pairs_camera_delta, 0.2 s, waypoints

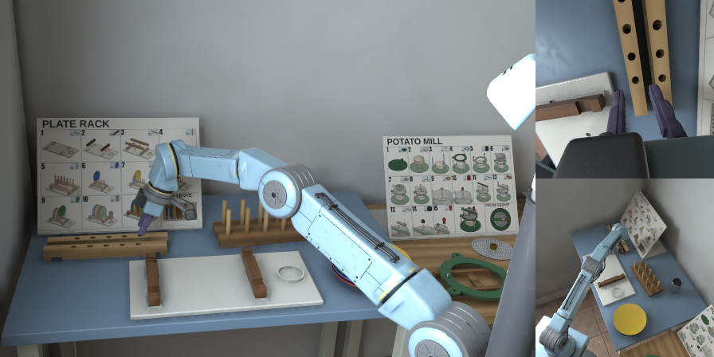R -300 121 1439, -43 85 30, -20 -41 89, 30. Camera 1638, 6 -91 -40

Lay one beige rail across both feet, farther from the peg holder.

position x=+0 y=+7 z=+4 rotation rx=-0.3 ry=+0.4 rz=+0.3
